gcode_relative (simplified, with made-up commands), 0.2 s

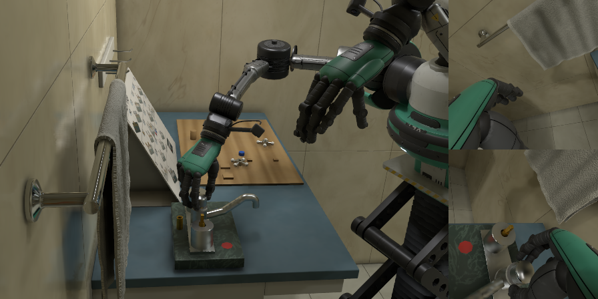R 617 -142 104, -1 -1 -100, 89 46 -1, 37, tips 15 21 124, 24 73 125, 6 73 125, -10 41 63, -22 40 57. L 560 206 402, 0 0 -100, -100 0 0, 96, tips 15 12 123, 21 -106 124, 4 -106 125, -13 -107 122, -28 -104 102. Base. Camera 1053 780 669, -43 -81 -39, -89 45 5

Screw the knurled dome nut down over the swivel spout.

T1 G91 G1 X1.2 Y-0.7 Z0.8 A0.1 B-0.1 C17.0 S36.4
T1 M100 (ring) 0.0 0.1 1.0
